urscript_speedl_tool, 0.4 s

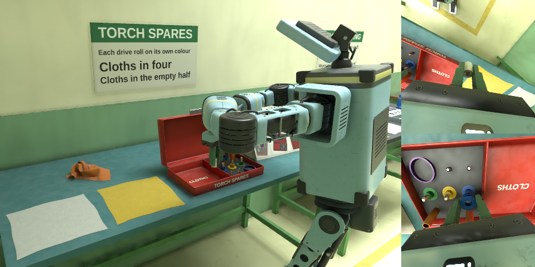R 129 578 1364, -1 100 -1, -70 -1 -71, 35. L 69 482 1091, -1 100 -1, -64 -1 -77, 18. Base. Camera 665, 1 32 95, 100 -4 0

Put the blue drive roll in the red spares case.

speedl(in_tool([-0.001, 0.000, 0.009, 0.00, 0.00, 0.00]), a=5) # right
rq_move(255) # right
speedl(in_tool([0.000, 0.000, 0.000, 0.00, 0.00, 0.00]), a=5) # left
rq_move(224) # left
set_base([0.000, 0.000, 0.000])
